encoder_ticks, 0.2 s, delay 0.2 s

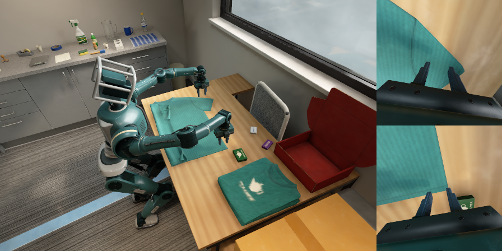R joints 108 27 -120 68 -67 76 -56, 578 -210 838, 0 -1 -100, 100 0 0, 35. L joints 98 26 -111 37 -72 86 -81, 633 323 842, 0 0 -100, 100 1 0, 45. Torso joints 258. Base. Camera 168 -1039 1820, 17 72 -67, 95 -30 -8
3272,2358,678,2821,1286,2918,1408,35,3164,2346,785,2466,1233,3024,1129,45,258,0,0,2048

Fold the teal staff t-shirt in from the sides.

3245,2360,674,2815,1273,2893,1405,35,3129,2327,788,2428,1231,3001,1112,45,258,0,0,2048
